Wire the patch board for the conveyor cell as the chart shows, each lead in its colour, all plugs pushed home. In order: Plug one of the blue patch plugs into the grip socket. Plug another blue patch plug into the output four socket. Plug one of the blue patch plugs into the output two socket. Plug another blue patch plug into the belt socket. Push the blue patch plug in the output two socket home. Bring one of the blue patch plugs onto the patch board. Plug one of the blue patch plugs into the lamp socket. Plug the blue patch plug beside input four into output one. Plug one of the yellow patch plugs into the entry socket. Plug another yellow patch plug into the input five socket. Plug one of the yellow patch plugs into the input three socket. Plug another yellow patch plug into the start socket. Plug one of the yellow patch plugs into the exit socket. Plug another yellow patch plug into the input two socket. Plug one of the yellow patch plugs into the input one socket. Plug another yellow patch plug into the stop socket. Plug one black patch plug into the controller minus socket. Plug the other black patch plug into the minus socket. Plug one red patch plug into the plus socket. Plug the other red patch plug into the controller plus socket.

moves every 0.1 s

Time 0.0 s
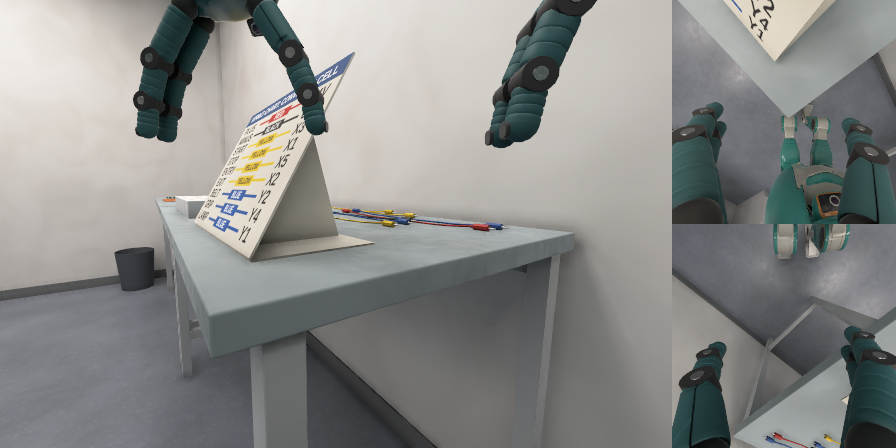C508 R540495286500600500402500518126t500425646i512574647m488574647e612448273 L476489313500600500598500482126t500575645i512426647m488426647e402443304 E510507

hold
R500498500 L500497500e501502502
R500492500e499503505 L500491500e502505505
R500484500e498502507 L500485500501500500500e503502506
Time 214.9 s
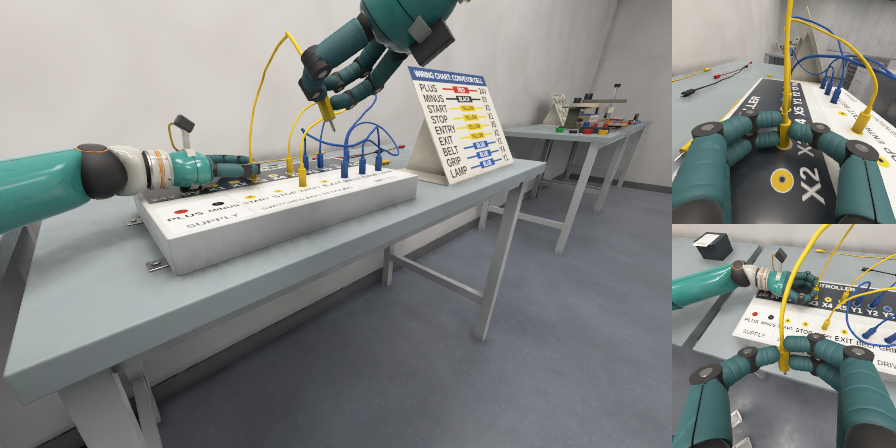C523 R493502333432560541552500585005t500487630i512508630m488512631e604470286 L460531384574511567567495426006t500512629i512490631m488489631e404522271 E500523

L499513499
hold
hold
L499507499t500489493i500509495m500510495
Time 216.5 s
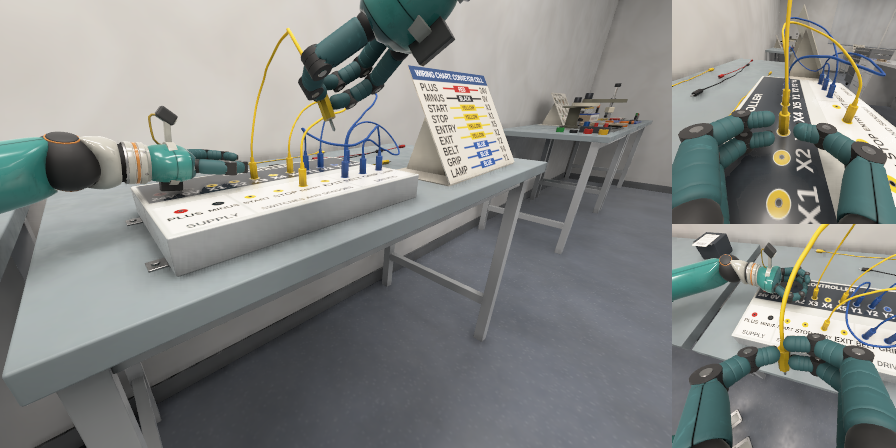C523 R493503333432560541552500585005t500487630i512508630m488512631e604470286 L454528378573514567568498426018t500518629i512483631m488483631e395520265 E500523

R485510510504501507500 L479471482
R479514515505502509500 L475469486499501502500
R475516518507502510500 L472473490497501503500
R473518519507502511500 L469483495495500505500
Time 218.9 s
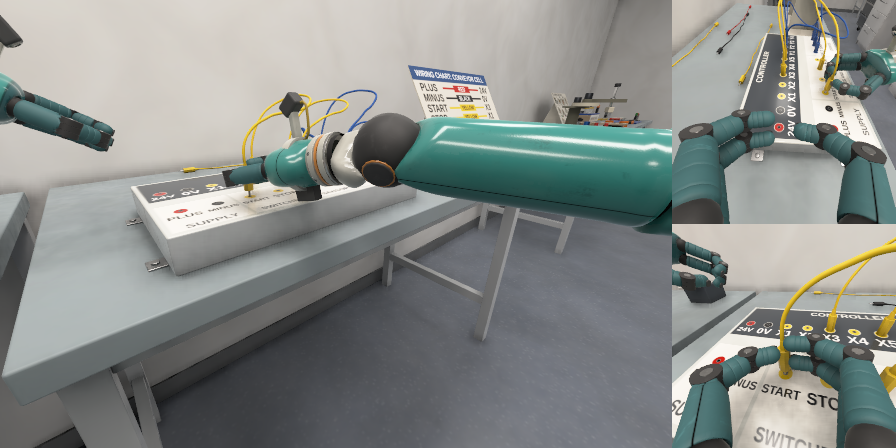C523 R464528353419522555556500583005t500488630i512508630m488512632e576514285 L421515348564550558567500426018t500518629i512483631m488483631e363486242 E500523

hold
hold
Rt500520485i500485490m500481488
R500505499
R500508499
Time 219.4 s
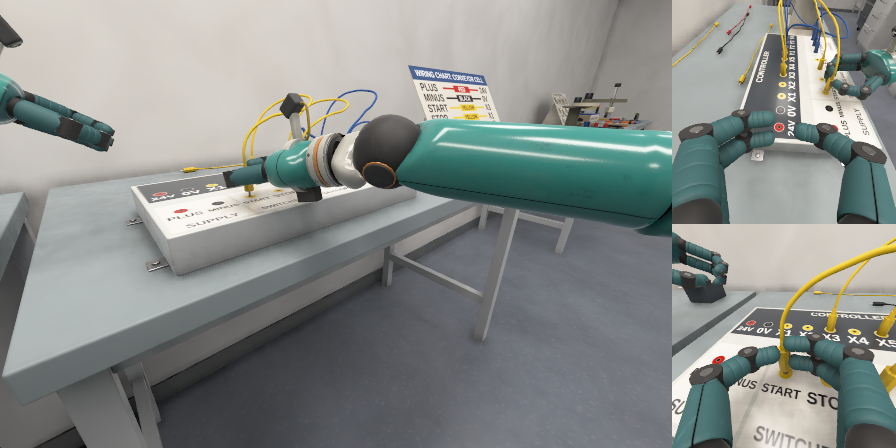C523 R464528353419522555556500583005t500488630i512508630m488512632e576514285 L421515348564550558567500426018t500518629i512483631m488483631e363486242 E500523

R500510499
R500509499
R500511500
R500513500499500499500
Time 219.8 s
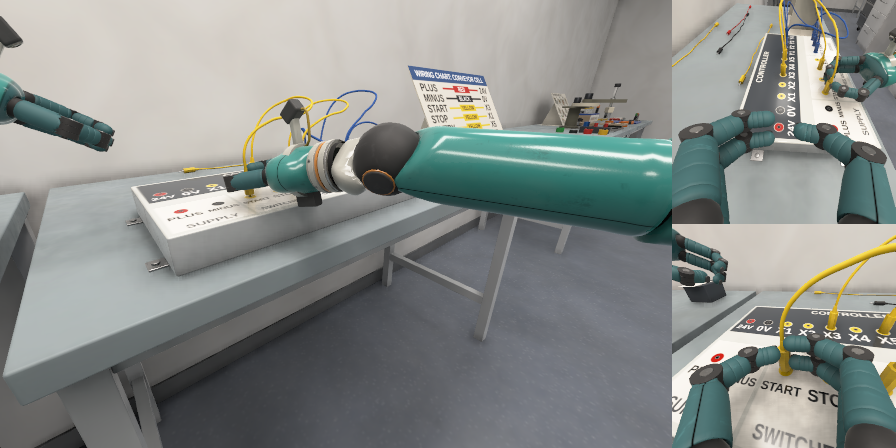C523 R464530353419521555556500583005t500488630i512507630m488512632e575515284 L421515348564550558567500426018t500518629i512483631m488483631e363486242 E500523

R500514499
R500515499
hold
hold
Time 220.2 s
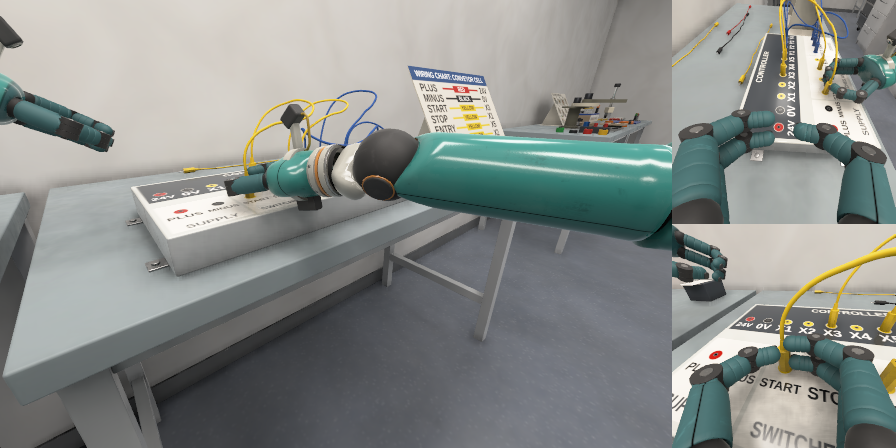C523 R464531353419521554556499583005t500488630i512508630m488512632e575516284 L421515348564550558567500426018t500518629i512483631m488483631e363486242 E500523

hold
R500506499t500519486i500486491m500481489e501498501
R500501499t500513490i500492494m500487492e502495502
R499500499t500502497i500502498m500497497
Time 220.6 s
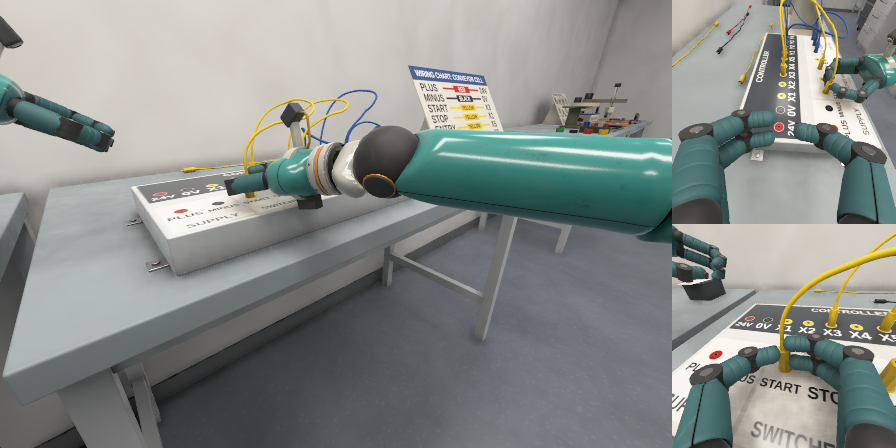C523 R464531353419522555556499583005t500488630i512508630m488512632e576514284 L421515348564550558567500426018t500518629i512483631m488483631e363486242 E500523

Rt500495499i500508500m500504498
Rt500494500i500509501m500505499
R500499499t500494500i500508501m500505499
R502499499t500497500i500504500m500503500
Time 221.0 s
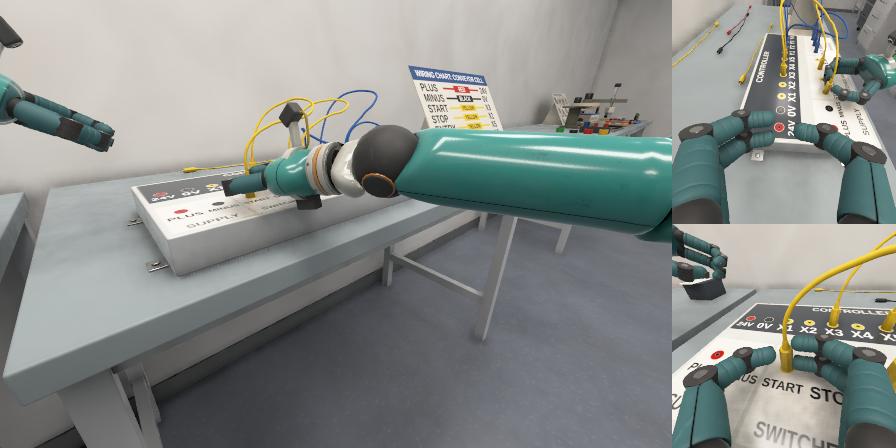C523 R464531352419523554556500583016t500483629i512516630m488516630e576514284 L421515348564550558567500426018t500518629i512483631m488483631e363486242 E500523

R503500499i500501500m500501500
R506499496t500501500m500499500
R510498493 L501499500
R514497491 L507489499500503500500
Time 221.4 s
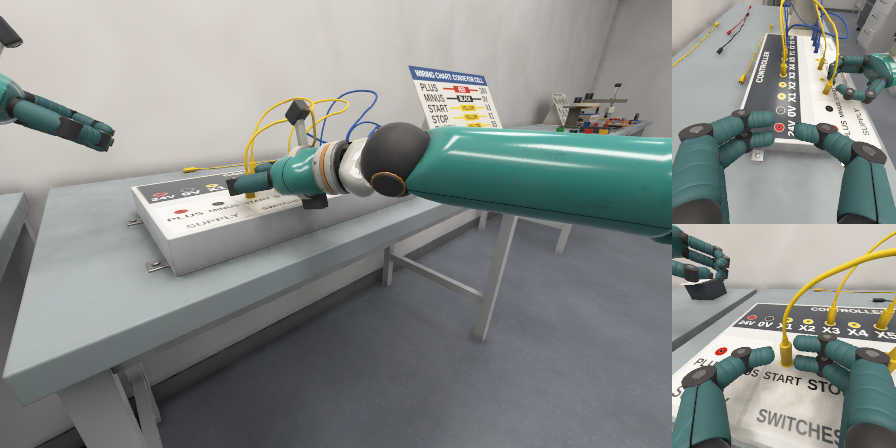C523 R467530351419523554556500583017t500482629i512517630m488517630e579515283 L421515348564550558567500426018t500518629i512483631m488483631e363486242 E500523

R517493489 L515477497500507500500
R521483487 L522468496500510500500
R523474485 L526462496500511500500
R523466483499498498500e531471502 L528460496500511500500
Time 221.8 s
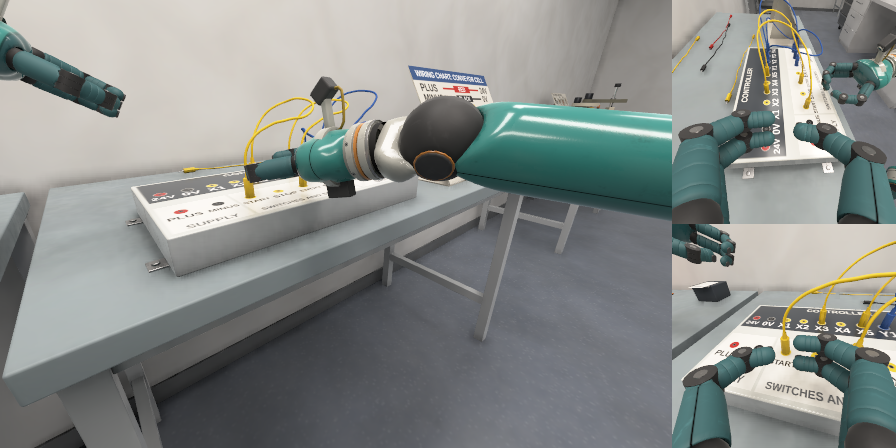C523 R475523345419523555556500583017t500483629i512517630m488516630e589513280 L430502347572550549556500417018t500518629i512483631m488483631e364483247 E500523

R522463482497496495500e532453508 L527460496499512500500
R520465479494493490500e530432513 L527460497499512500500
R520470476491491486500e526415512 L527461497500512500500
R520473477491490483500e518411506 L526463496499511501500
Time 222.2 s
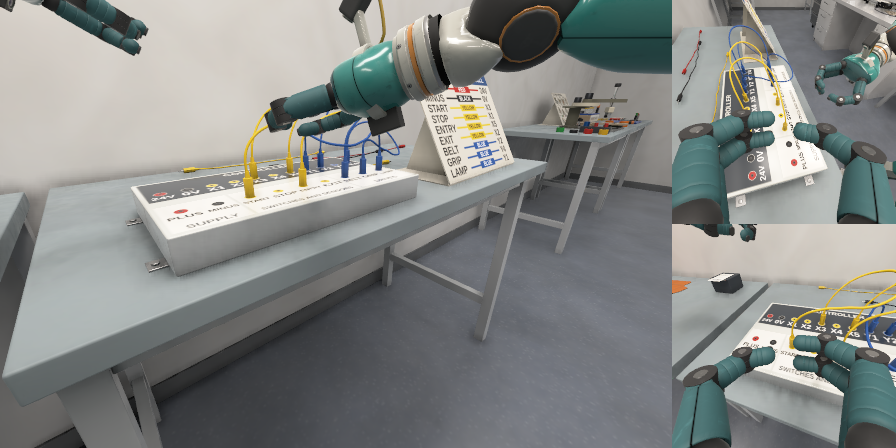C523 R485508335419538545548499588017t500483629i512517630m488516630e602485285 L443484345579551535540500408018t500518629i512483631m488483631e369479258 E500523

R519474478491489482500e510421500 L524463496499509502500
R519475478491489482500e506437495 L525463497498506507500
R519474477491489481500 L528461497496504512500
R519472486493488480500 L529458496495502516500
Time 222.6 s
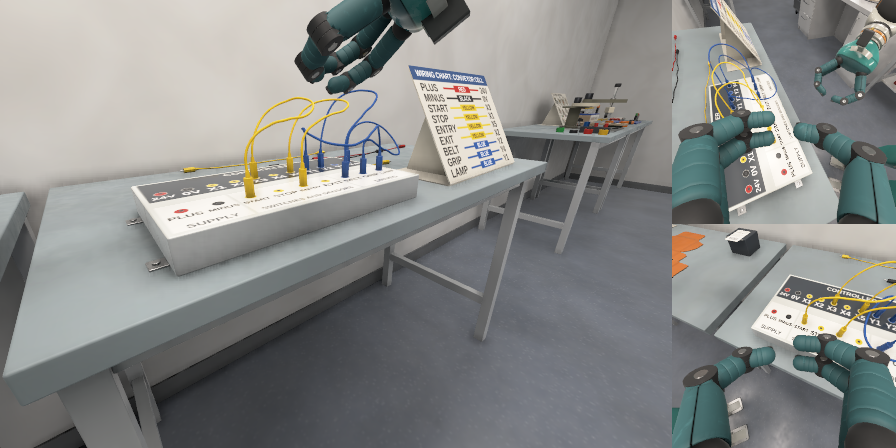C523 R494497325428564527534500594017t500483629i512517630m488516630e606457283 L455467343576560524530500405018t500518629i512483631m488483631e378469271 E500523

R518473498493488480500 L529462496494500518500
R518473511494488480500 L527476498494499519500
R518472521495488479500 L524496499494500519500
R518472526496488478500 L521517500494500519500
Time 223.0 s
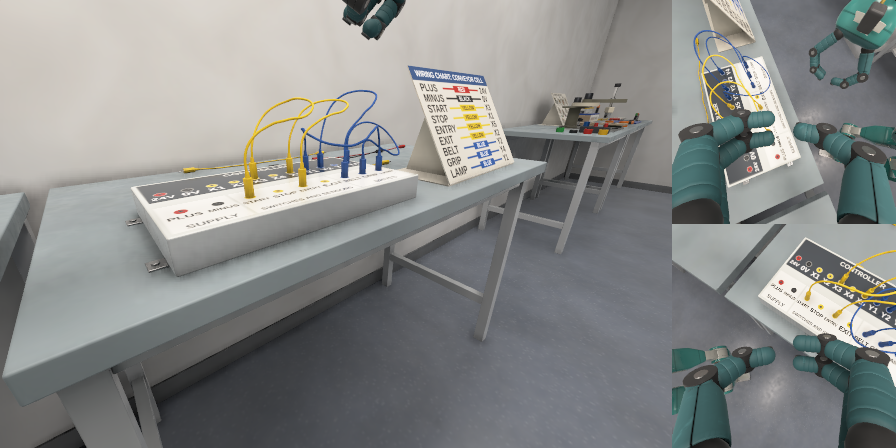C523 R503486329447585509517500599017t500483629i512517630m488516630e597448286 L466457341556581517530499405018t500518629i512483631m488483631e394454284 E500523

R518472526497488478500 L518534500495500519500
R516475524498490480500 L515540500495500517500
R514479521500492483500 L513535500496500515500
R509487514500495488500 L509522500497500510500e512498505
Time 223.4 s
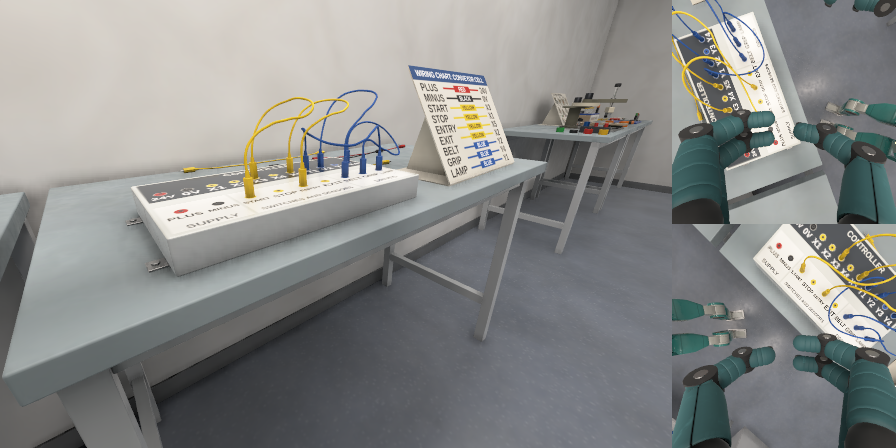C523 R511475339473596499501501600017t500483629i512517630m488516630e580439291 L473473341532594510530500405018t500518629i512483631m488483631e405454290 E500523

R504495506500498495500e488492501 L504508500e505497502
R500500501
hold
hold
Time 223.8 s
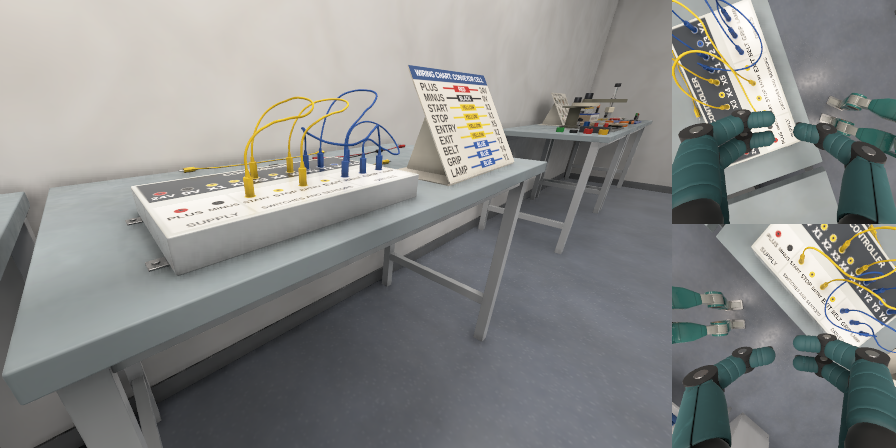C523 R512473340477597499499501600017t500483629i512517630m488516630e577437291 L473475341529595509531500405018t500518629i512483631m488483631e406453290 E500523

hold
hold
R500501501
hold
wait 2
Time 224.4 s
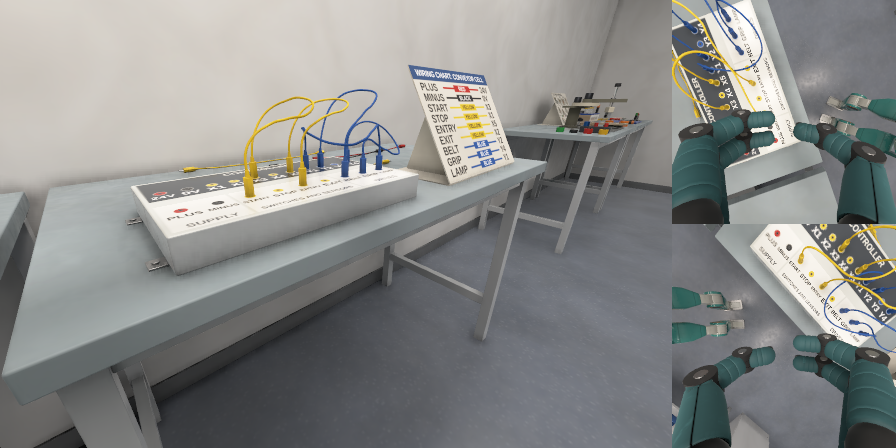C523 R512474340477597499499501600017t500483629i512517630m488516630e577437291 L473475341529595509531500405018t500518629i512483631m488483631e406453290 E500523

Le499493498
L500501500500501500500e495486494
L500500500e496479493
Le495481492
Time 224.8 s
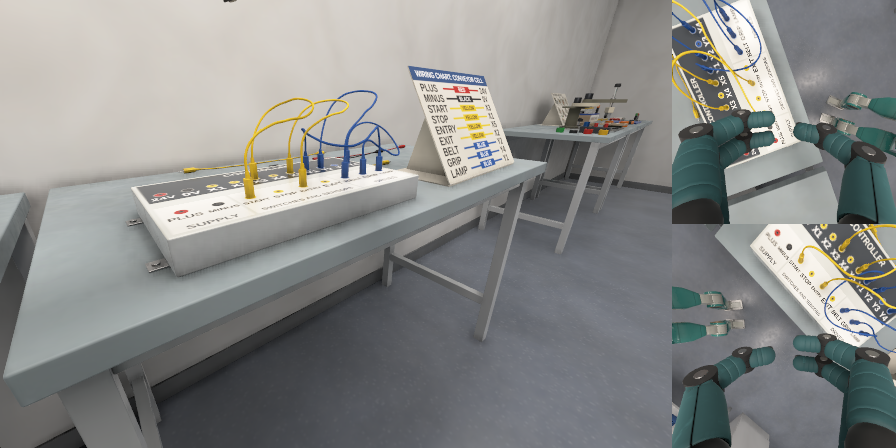C523 R512474340477597499499501600017t500483629i512517630m488516630e577437291 L473475341529595509530500405018t500518629i512483631m488483631e405448288 E500523

L501498500e497479492
Le498482493
L501498500
L500502499
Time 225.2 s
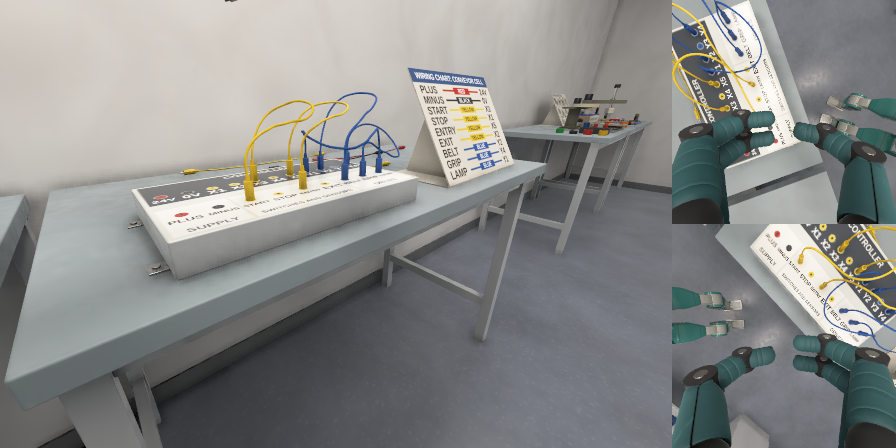C523 R512475340477597499499501600017t500483629i512517630m488516630e577437291 L474476341529595509530500405018t500518629i512483631m488483631e404441286 E500523

Le502476491
Le504464486
Le504476490
hold
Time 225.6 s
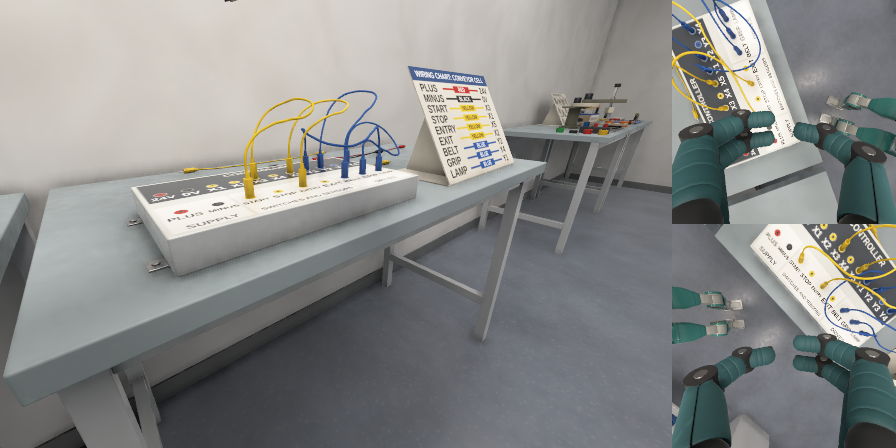C523 R512474340477597499499501600017t500483629i512517630m488516630e577437292 L473475341529595509530500405018t500518629i512483631m488483631e405431282 E500523

hold
hold
hold
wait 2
B501498501
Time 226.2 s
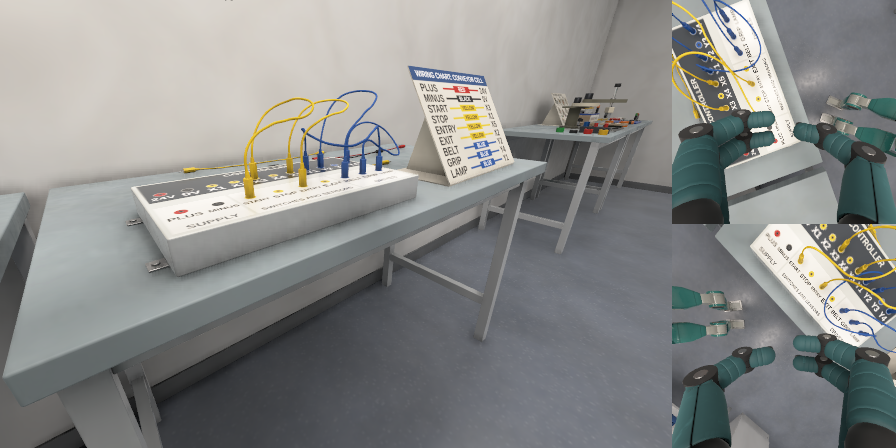C523 R512474340477597499499501600017t500483629i512517630m488516630e577437291 L473475341529595509530500405018t500518629i512483631m488483631e405430281 E500523

B504496503
B506494504
B508492505
B510489507
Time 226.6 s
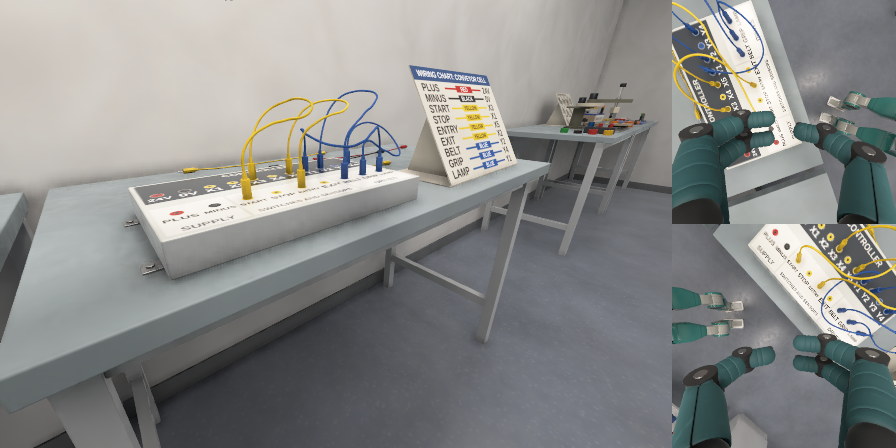C523 R512474340477597499499501600017t500483629i512517630m488516630e577437291 L473475341529595509530500405018t500518629i512483631m488483631e405430281 E500523

B512487509
B514485510
B516483511
B518481512
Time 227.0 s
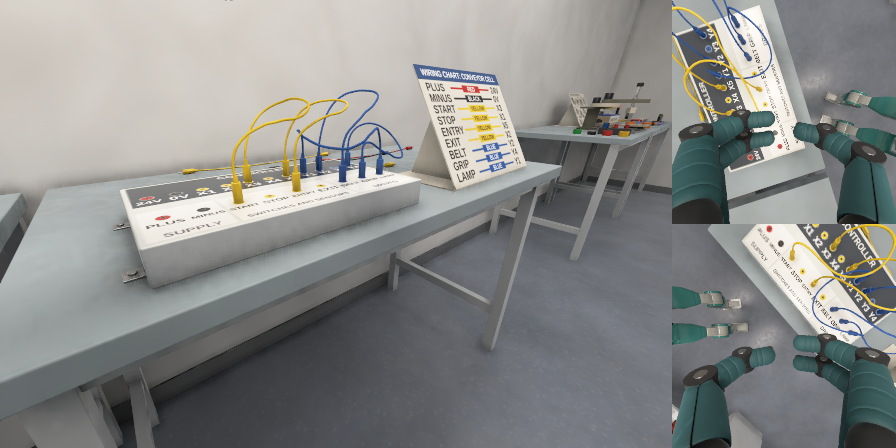C523 R512474340477597499499501600017t500483629i512517630m488516630e577437291 L473475341529595509530500405018t500518629i512483631m488483631e405430282 E500523

B520479513
B521477515
B523476516
B525474517
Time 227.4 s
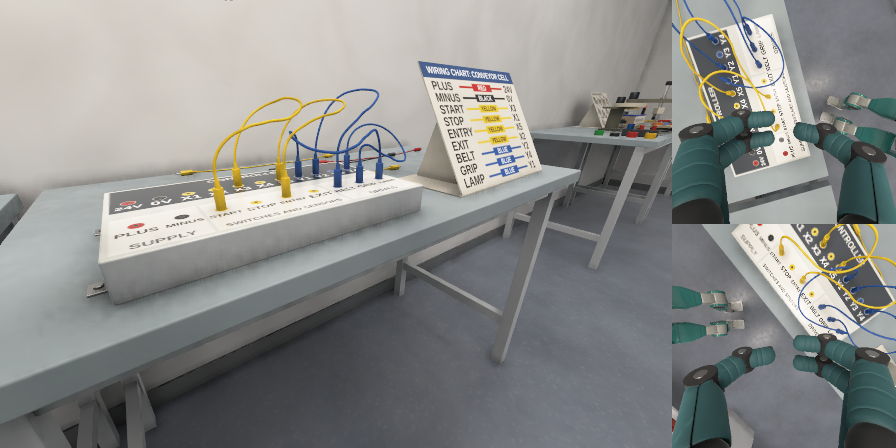C523 R512474340477597499499501600017t500483629i512517630m488516630e577437292 L473475341529595509530500405018t500518629i512483631m488483631e405430282 E500523

B526472518
B528471520
B530470521
B531468521
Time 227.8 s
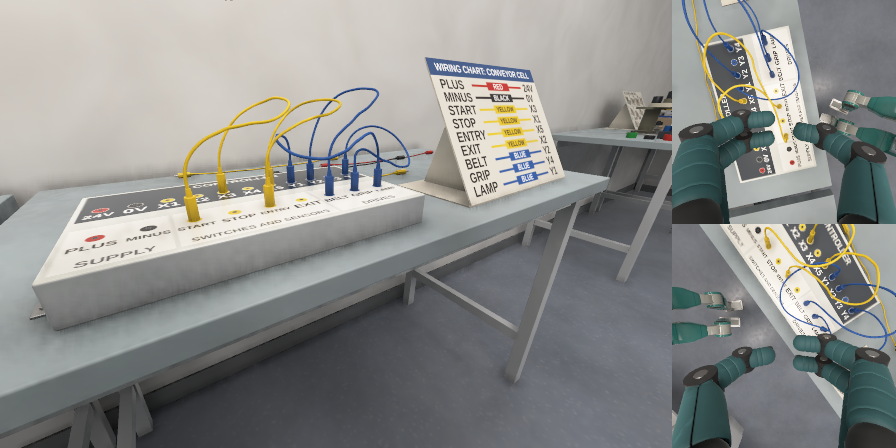C523 R512474340477597499499501600017t500483629i512517630m488516630e577437292 L473475341529595509530500405018t500518629i512483631m488483631e405430282 E500523

B531467522
B532466523
B534465523
B535464523
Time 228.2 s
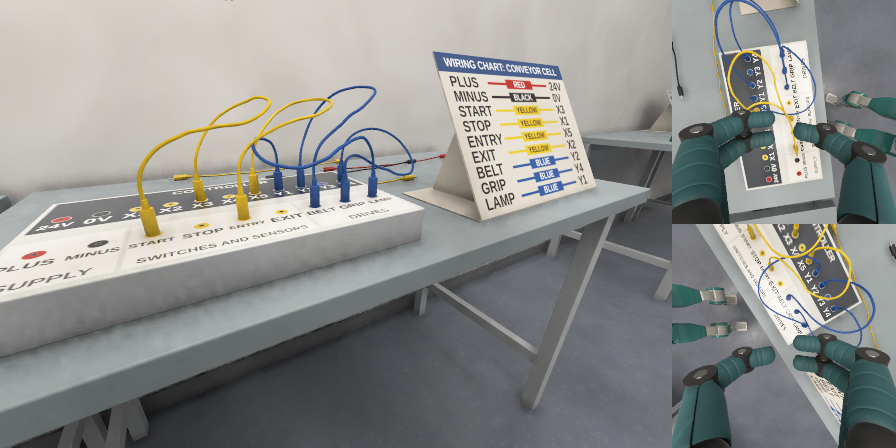C523 R512474340477597499499501600017t500483629i512517630m488516630e577437292 L473475341529595509530500405018t500518629i512483631m488483631e405430282 E500523

B536463524
B536462525
B536462526
B537462526
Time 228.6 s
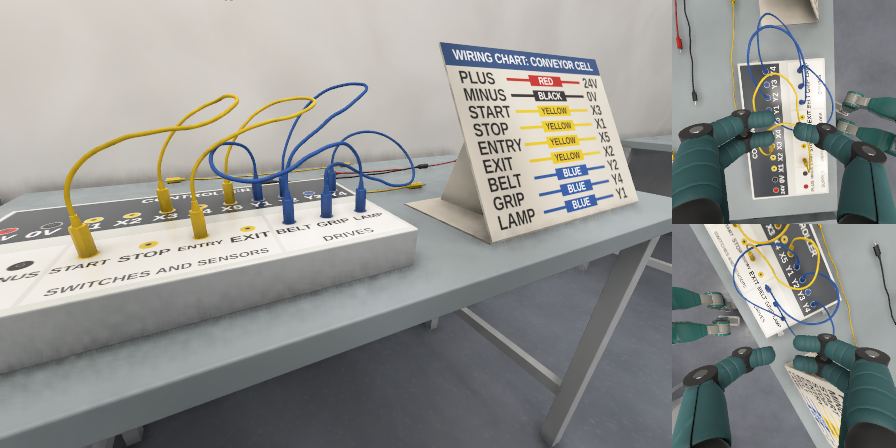C523 R512474340477597499499501600017t500483629i512517630m488516630e577437291 L473475341529595509530500405018t500518629i512483631m488483631e405430281 E500523

B537462525
B537462525
B537461526
B537461526
